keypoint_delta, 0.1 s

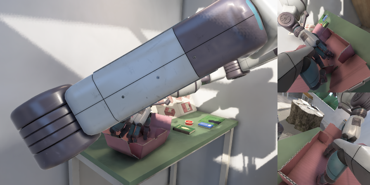R 18 445 982, -3 100 2, -55 0 -83, 80, tips 21 8 153, 28 111 154, 9 107 154. L -87 409 913, -31 94 15, -55 -5 -84, 0, tips 24 -47 133, 27 -66 137, 9 -54 80. Base. Camera 1267, 1 21 98, 100 -3 0

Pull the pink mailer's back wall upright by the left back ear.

R492518503519496505509504501t501498500i502498501m497503501 L531526482485492507487494506t503481488i505523483m500498498 B500500500
